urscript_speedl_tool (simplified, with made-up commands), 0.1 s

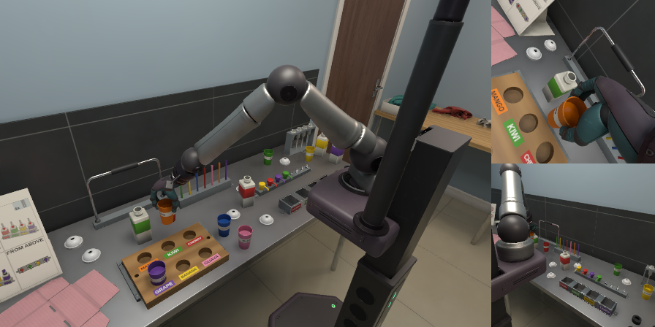R -243 650 763, 1 100 0, -94 1 34, 44, tips 15 15 124, 24 75 125, 6 75 125, -10 41 58, -22 41 52. Base. Camera 828, 3 52 86, 100 -5 0

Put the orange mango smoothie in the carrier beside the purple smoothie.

speedl(in_tool([0.187, 0.046, 0.049, 0.02, -0.03, -0.10]), a=5)
rq_move(176)
set_thumb([0.000, 0.000, 0.000])
set_index([0.000, 0.000, 0.000])
set_middle([0.000, 0.000, 0.000])
set_ring([0.000, 0.000, 0.000])
set_little([0.000, 0.000, 0.000])
set_base([0.000, 0.000, 0.00])
